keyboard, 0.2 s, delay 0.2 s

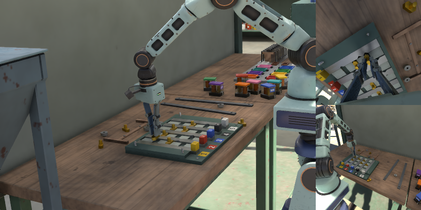R -49 591 1676, 6 99 10, -71 -3 70, 12. Base. Camera 1539, -2 28 96, 100 6 0

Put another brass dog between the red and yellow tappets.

> a1 f6 x12
